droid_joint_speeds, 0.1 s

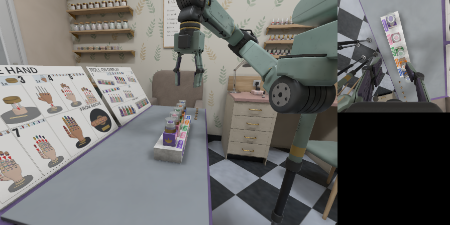R joints 74 117 -57 119 -50 101 165, 551 -16 222, 0 0 -100, 95 -30 0, 60. Torso joints 557. Base. Camera 497 505 263, 21 -94 -28, -97 -22 1

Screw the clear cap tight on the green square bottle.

done
